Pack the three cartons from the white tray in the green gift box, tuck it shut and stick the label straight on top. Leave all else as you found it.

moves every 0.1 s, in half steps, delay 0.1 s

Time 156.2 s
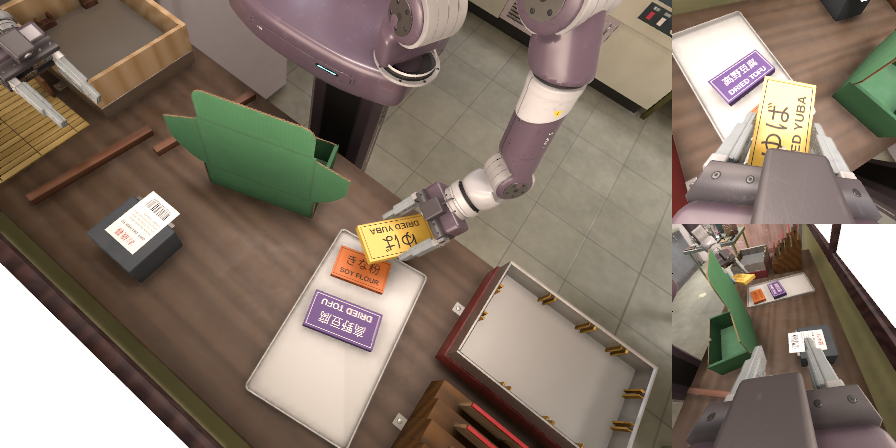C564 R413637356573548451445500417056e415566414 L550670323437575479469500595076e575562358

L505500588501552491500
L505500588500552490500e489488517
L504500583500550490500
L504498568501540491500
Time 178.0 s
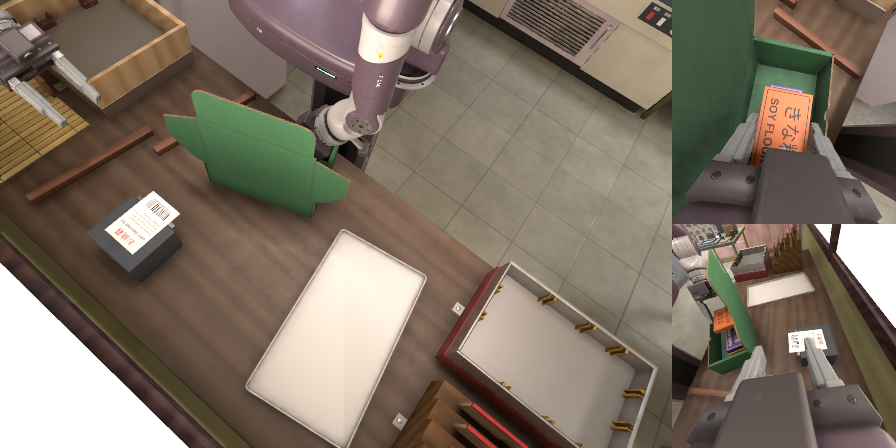C564 R413637357573548451445500417056e415565414 L494672371446582519531499595070e531555364

L484570506
L499554502
L503532499
L503516499499500502512
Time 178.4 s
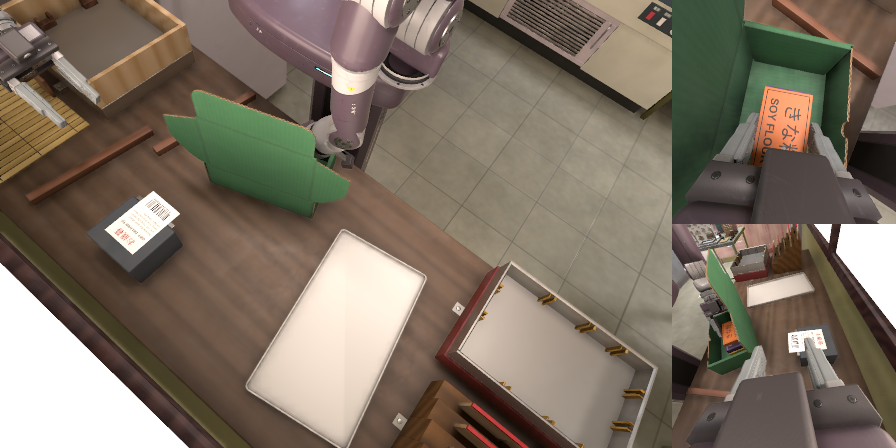C564 R413637356573548451445500417056e415565414 L491686372446582519531498595070e523568361

Re498500499 L502506501e508508510
hold
hold
hold
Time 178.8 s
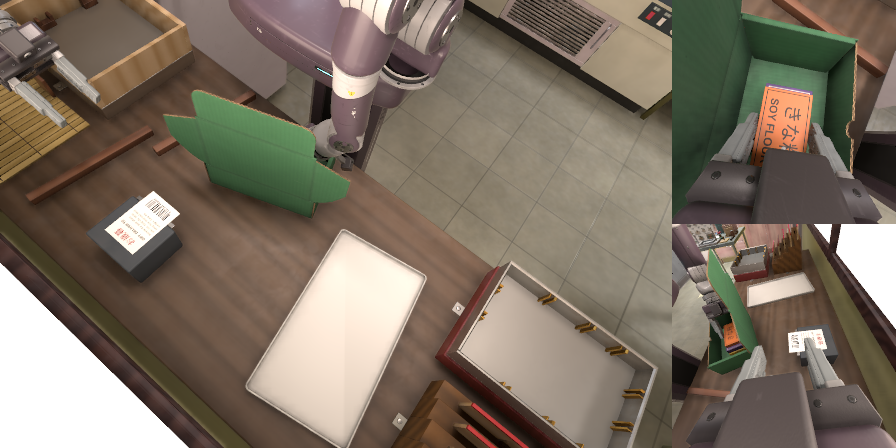C564 R413637356573548451445500417056e414565414 L491688373445581519531499595082e523571362

hold
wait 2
L502476501498504499500
L503450502498508499500
L503426507499514497500
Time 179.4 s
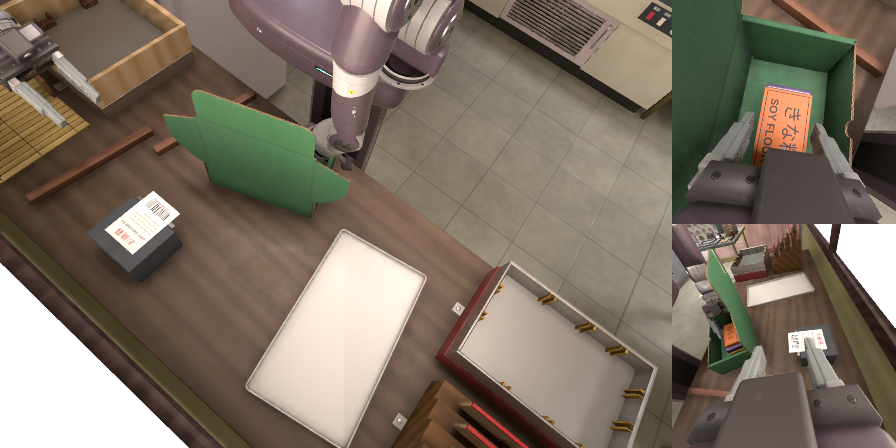C564 R413637356573548451445500417056e414565414 L491686372446582519532499595082e524569362

L501410513499518497500
L496402524499518497500
L492404533499518497460
L490404539499520497460
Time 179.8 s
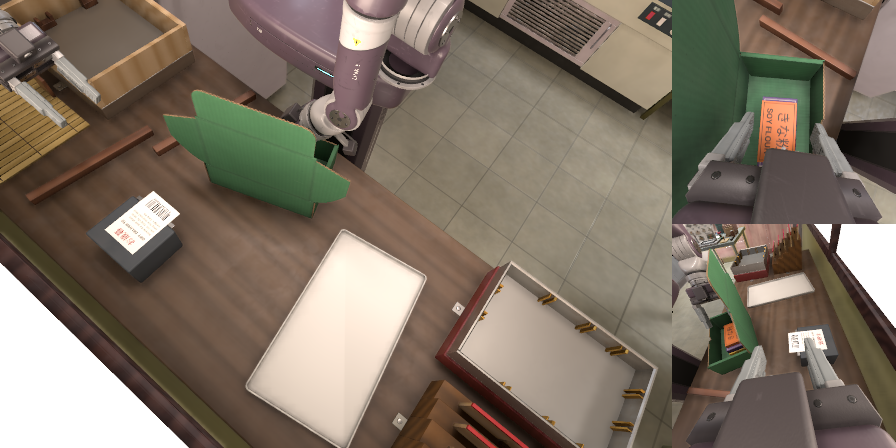C564 R413637356573547451445500417056e414565414 L491671374449583523541500591082e527552369

L492410540499520497466
L494424534500516500500
L496444527500512500500
L499470516
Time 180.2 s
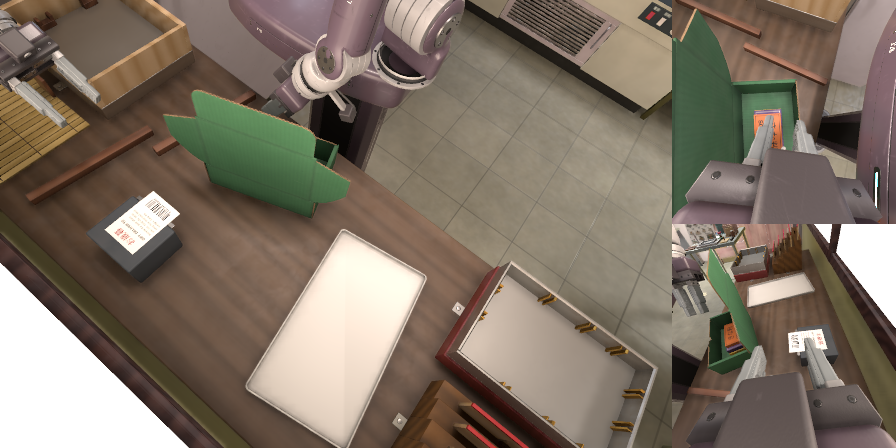C564 R413637357573547451445500417056e414565414 L488650382454584528553500585030e532536381

hold
hold
hold
hold
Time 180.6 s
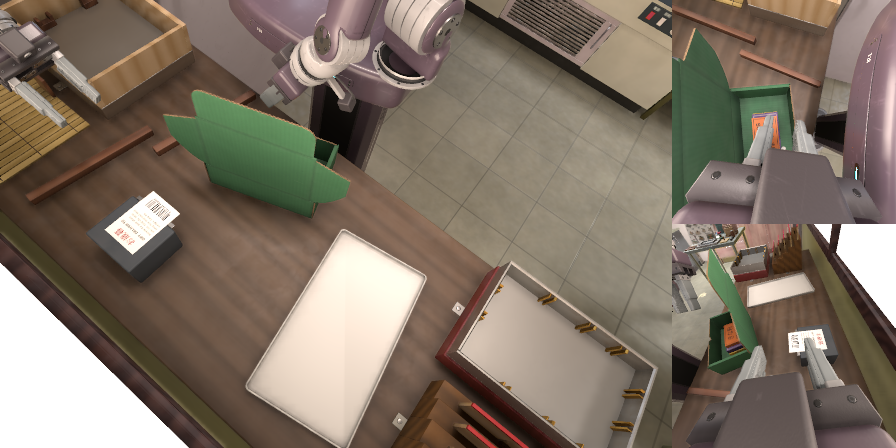C564 R413637356573547451445500417056e414565414 L488646384456585530555500583030e534533384

B499500501
B492496509
B480490525
B466483542
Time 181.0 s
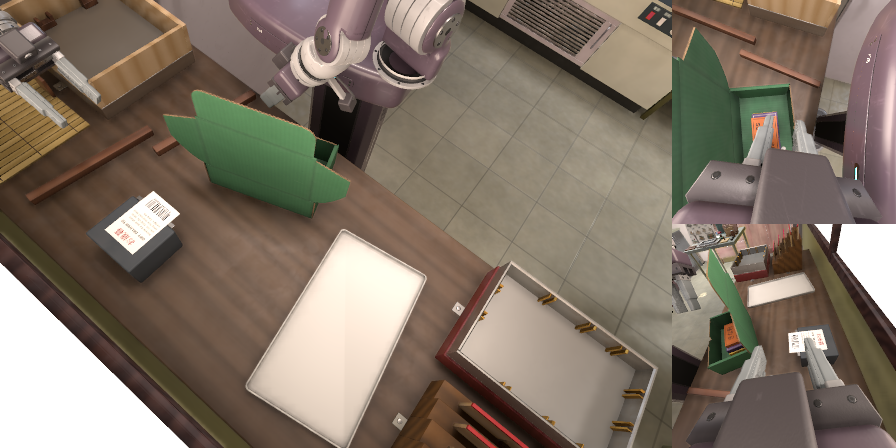C564 R413638356574548452445500416056e415565414 L488646384455584530555500584030e534533385

L504496512 B455479553
B450476559
B450475560
B457479552
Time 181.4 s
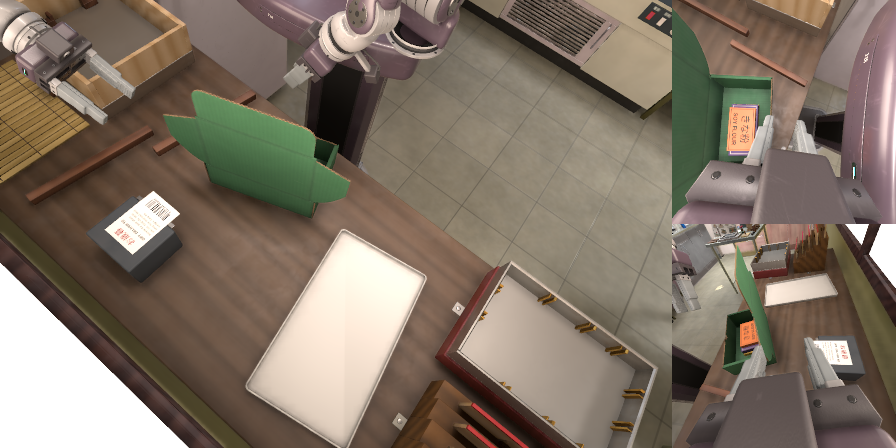C564 R429637362580548463458500409056e422565419 L499646400451584523542500591030e544533407

B467484540
B480490525
hold
hold
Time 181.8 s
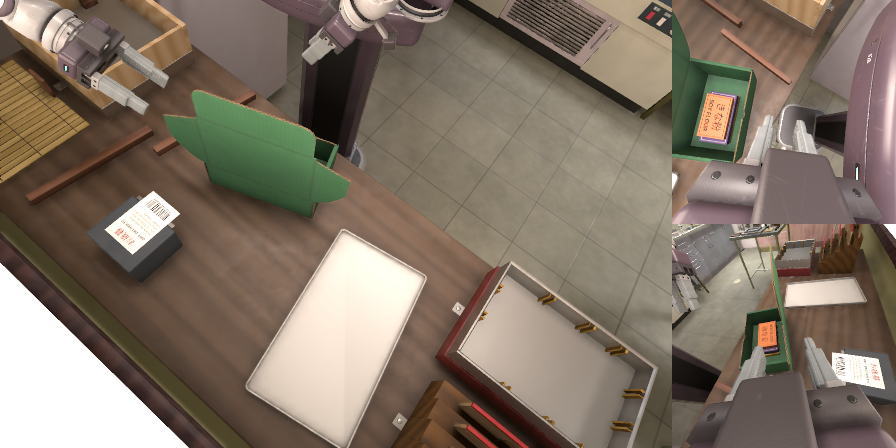C564 R440637368584547473470499405056e426565422 L505646415449584516530500595030e549533426

hold
hold
L501498506500502500500
hold
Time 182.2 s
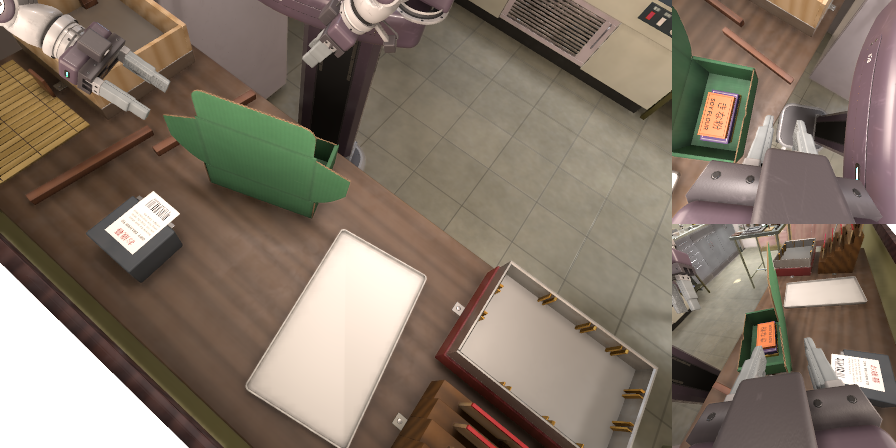C564 R440638366584548473470500405056e426565422 L505647413449584517530500595030e549533426

L502498504500500500500
hold
hold
hold
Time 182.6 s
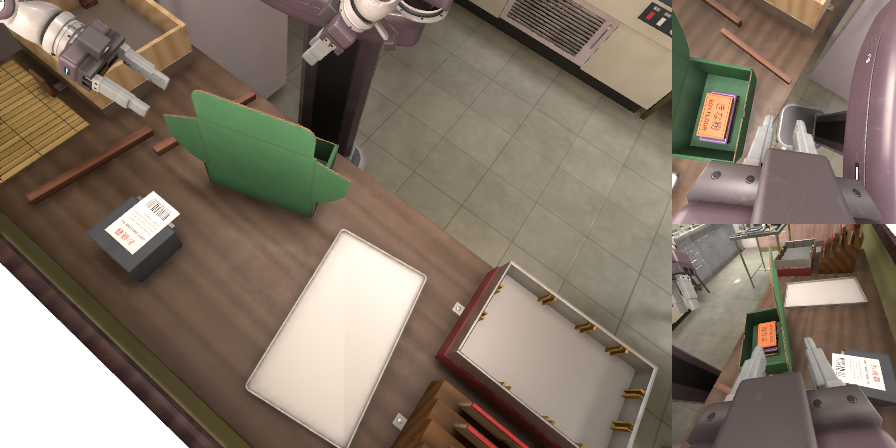C564 R440637367584547473469500405056e426565422 L505646414449584517531500595030e549533426

R499506497 L494488481
R496512492 L482474459
R493516488 L472462435
R493520488 L466454419
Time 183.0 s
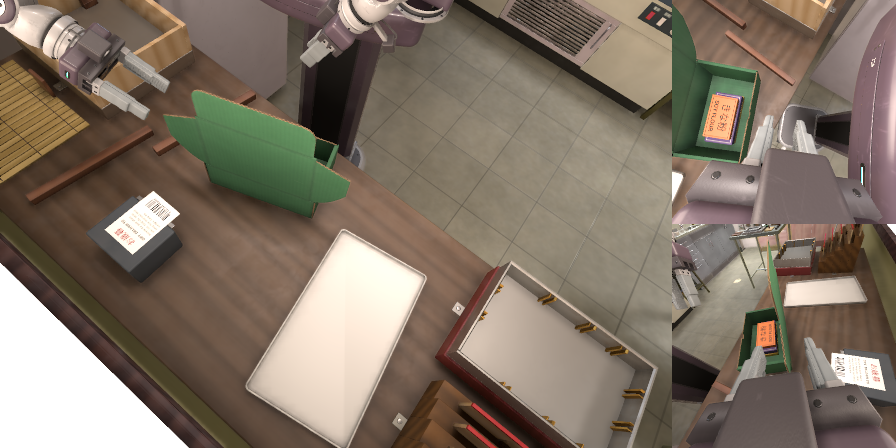C564 R440638366584548473470500405056e426567421 L504645411449584517531499595030e549532424

R492522487 L463450412
R490524486 L463450412498500499500
R488526482 L465450413
R488528482 L464450415
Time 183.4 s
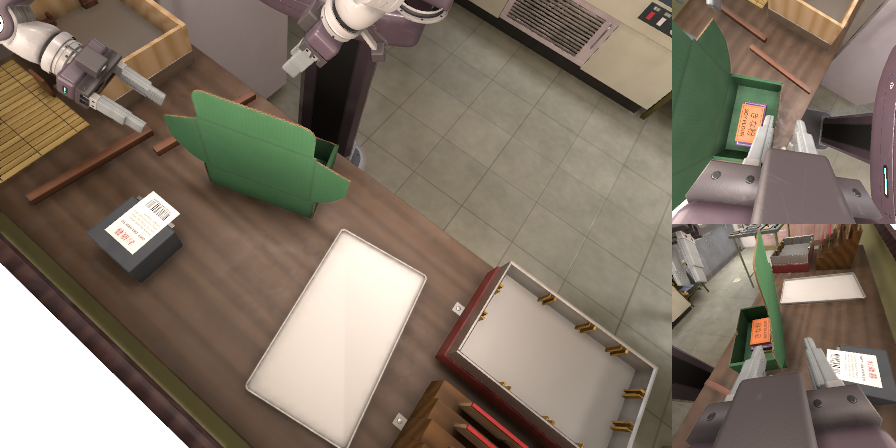C564 R438644363584547473470500405056e424573419 L495634391450585517531499595030e547531419

R488530482 L463450412500498500500
R490526483 L462452414
R493522485 L459456414
R495518489 L457464417
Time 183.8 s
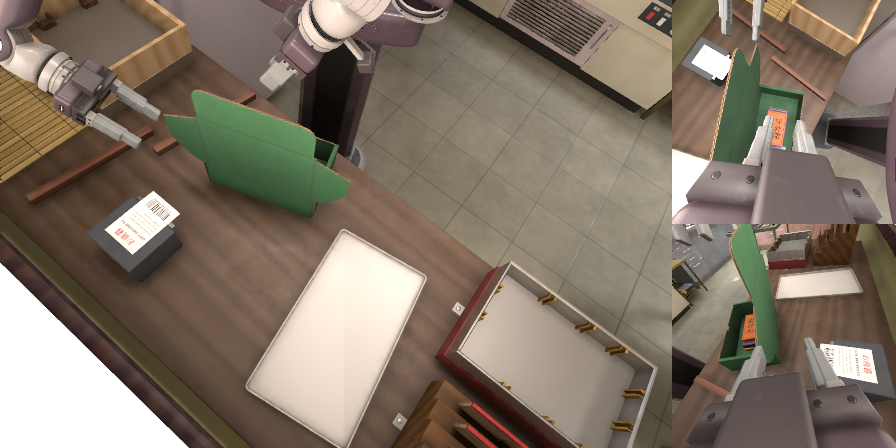C564 R435650359584547473470500405056e422581416 L487624372451585517531498595030e543534412

R494516491502502501500 L459478433
R494512491 L464492454
R499506494 L479498478
hold
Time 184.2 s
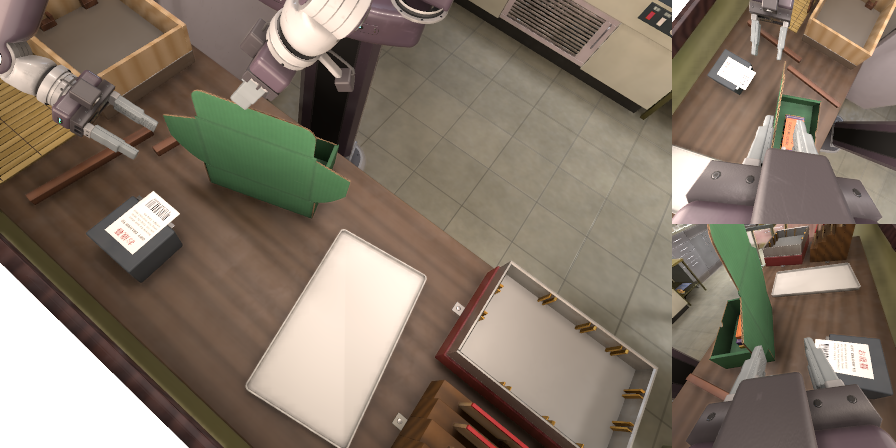C564 R433654356584548473469501405056e421587415 L479619357451585517531498595030e538540403

hold
hold
hold
hold
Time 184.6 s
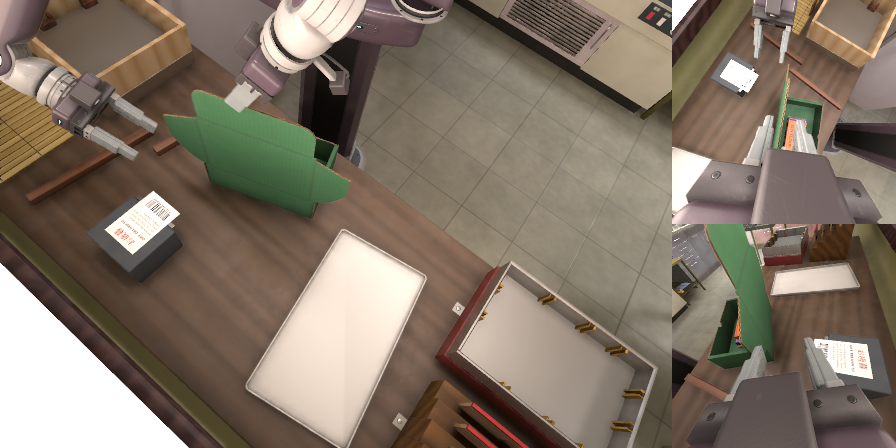C564 R433654356583548473469500405056e421587415 L477619357450585517531499595030e537541402

L503500499
hold
L503498502498500499500
L503498502
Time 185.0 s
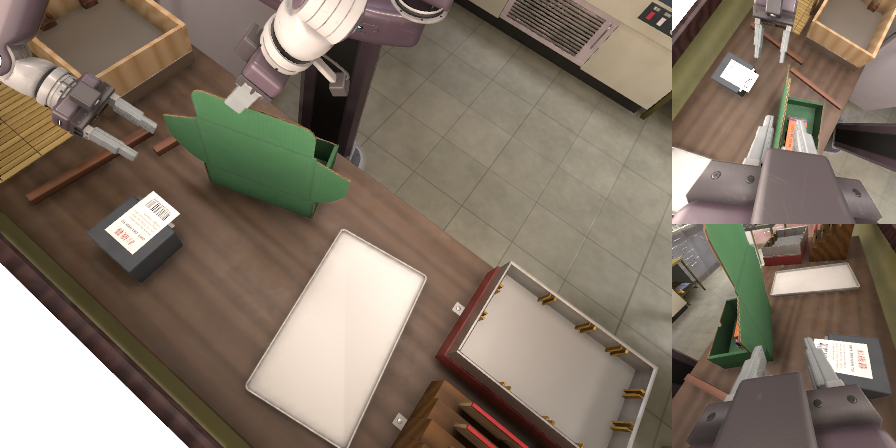C564 R433654356583548473469500405056e421587415 L477619356450585517531499595030e537541402

L502498501500500500500
hold
R506498502 L496506502
R514498500497500501500 L485520507
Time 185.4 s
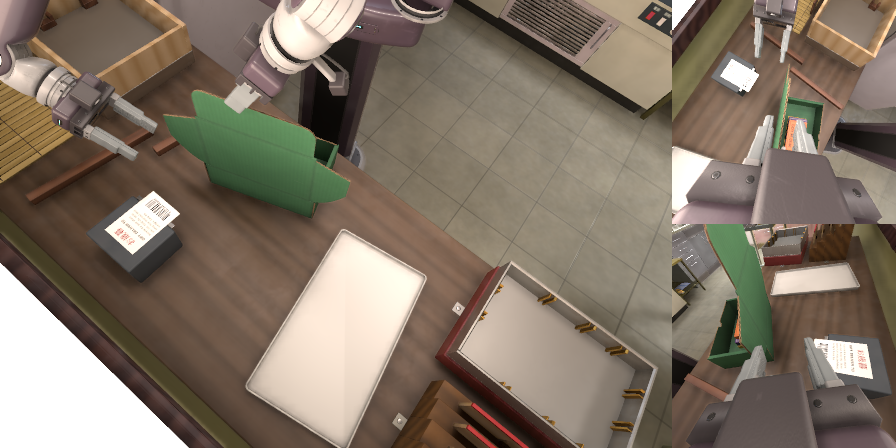C564 R433654356583548473469500405056e421587415 L477619356451585517531499595030e537541402

R520498499 L475532512500500500494
R523498499 L471536514
R523498499 L470538511
R522498500 L473534511499502502500
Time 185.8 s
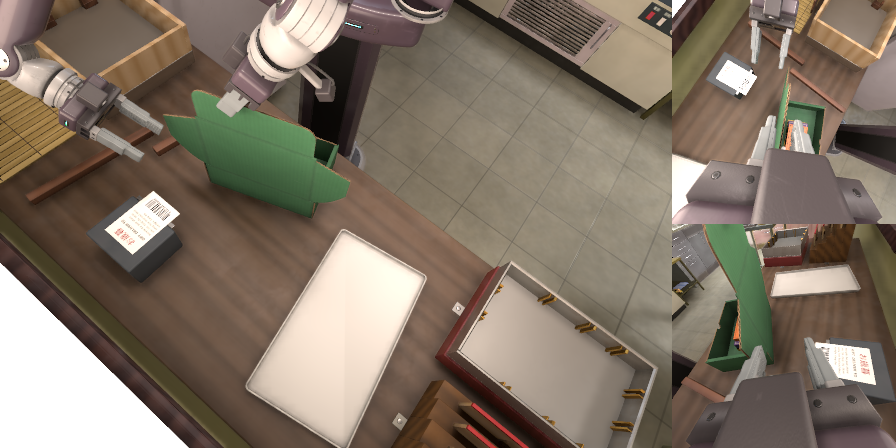C564 R436654355583548472469499405056e423585414 L472626358451586517531499595024e534544400

R517498500 L482524509
L492510504
L501500503
hold
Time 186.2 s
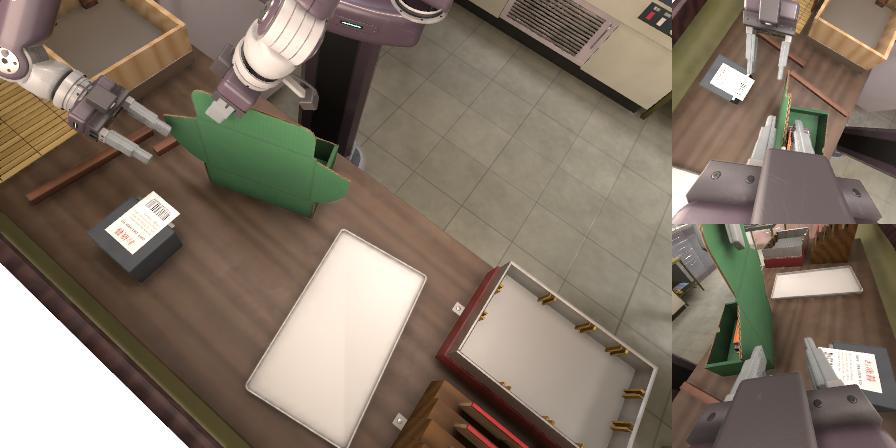C564 R439655355583548472469499405056e424584414 L468631359451585517532499595024e530546399

L503498502500500500476
hold
hold
hold
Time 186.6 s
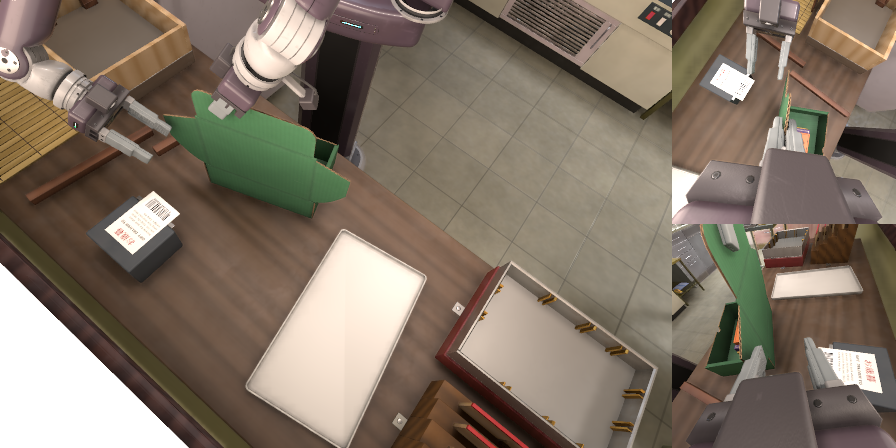C564 R439655355583548472469499405056e424584414 L468631359451585517532499595007e530546399

R505498511
R511498527
R516498540
R521498544
